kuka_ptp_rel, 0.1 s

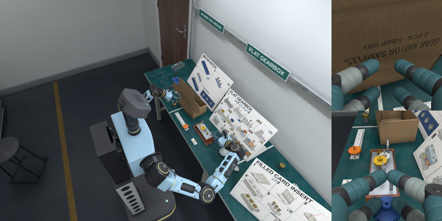R joints 47 33 -39 77 105 -73 23, 554 -77 137, 3 88 -48, 100 -4 0, 0, tips 19 -7 131, 19 8 131, -19 13 131, -19 -14 131. L joints -10 27 23 136 41 -76 87, 480 328 155, 79 -14 -60, -18 -98 0, 16, tips 19 16 131, 19 -16 131, -19 -16 131, -19 16 131. Torso joints 663. Base. Camera -13 -607 1259, 24 60 -76, 90 -43 -4

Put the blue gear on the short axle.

R: GRIP(0.2)
L: GRIP(15.5)
